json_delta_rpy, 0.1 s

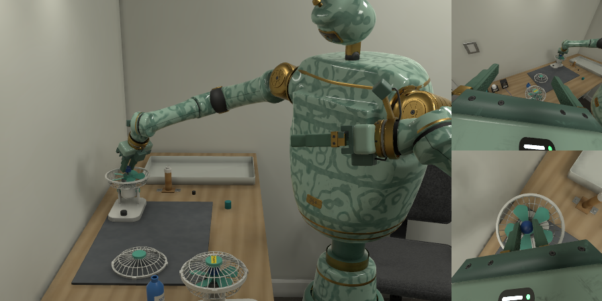R 421 -650 964, 11 -52 -84, -98 -20 -1, 24. L 435 286 1307, 46 -87 -17, -88 -41 -24, 110. Camera 1042 944 1579, -51 -80 -31, -84 54 0

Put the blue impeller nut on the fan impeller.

{"right": {"position": {"x": 0.3, "y": 0.3, "z": -3.3}, "grip": 0.00}}
